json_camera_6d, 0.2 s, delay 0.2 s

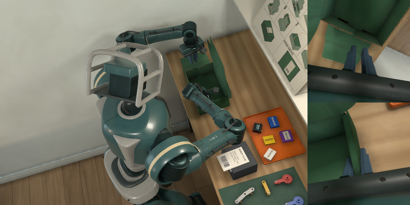R 300 20 1876, 67 33 67, 22 77 -60, 9. L 195 -208 1957, 16 57 80, -89 44 -14, 13. Base. Camera 1591, -16 -58 -80
{"right": {"position": [0.300, 0.020, 1.876], "rotation": [0.712, -0.542, -0.446, 0.217, 0.774, -0.596], "gripper": 0.009}, "left": {"position": [0.195, -0.208, 1.957], "rotation": [0.429, 0.693, -0.580, -0.889, 0.436, -0.138], "gripper": 0.013}, "base": [0.000, 0.000, 0.000]}

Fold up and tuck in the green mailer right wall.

{"right": {"position": [0.309, 0.058, 1.850], "rotation": [0.704, -0.554, -0.444, 0.214, 0.762, -0.611], "gripper": 0.000}, "left": {"position": [0.192, -0.208, 1.967], "rotation": [0.774, 0.436, -0.460, -0.614, 0.695, -0.375], "gripper": 0.000}, "base": [0.000, 0.000, 0.000]}
